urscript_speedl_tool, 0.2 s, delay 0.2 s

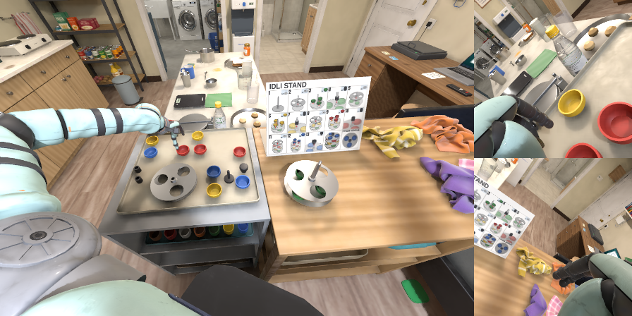R 477 48 127, 0 100 0, 37 0 93, 81, tips 13 -10 103, 18 89 104, 3 89 105. L -249 489 544, 8 100 -1, -8 0 -100, 50, tips 13 4 104, 13 -82 106, 5 -37 62. Base. Head 22 45. Camera 577, -2 74 67, 100 2 0

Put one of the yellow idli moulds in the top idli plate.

speedl(in_tool([0.002, 0.000, 0.000, 0.00, 0.00, 0.00]), a=5) # right
rq_move(0) # right
set_thumb([0.000, 0.000, 0.000]) # right
set_index([0.000, 0.000, 0.000]) # right
set_middle([0.000, 0.000, 0.000]) # right
speedl(in_tool([-0.234, -0.071, 0.012, 0.00, -0.14, 0.08]), a=5) # left
rq_move(97) # left
set_thumb([0.000, 0.000, 0.000]) # left
set_index([0.000, 0.000, 0.000]) # left
set_middle([0.000, 0.000, 0.000]) # left
set_base([0.000, 0.000, 0.00])
set_head([0.00, 0.00])
